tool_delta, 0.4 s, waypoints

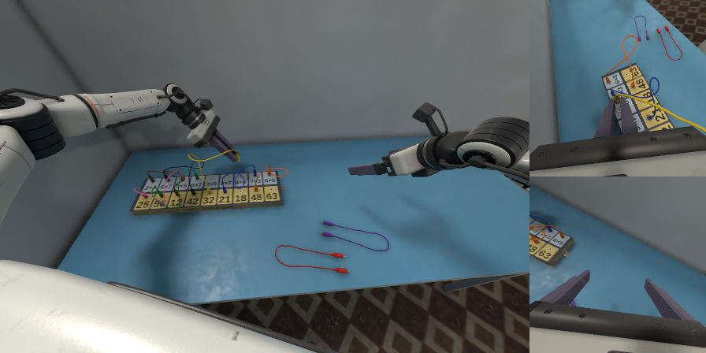R 322 361 380, -8 76 65, 93 -18 32, 128. L -111 435 490, 59 81 -5, -16 6 -99, 12. Base. Head 14 48. Camera 588, 0 74 67, 100 0 0

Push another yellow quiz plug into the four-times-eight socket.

R500500500 L454495561503498484488 B500500500
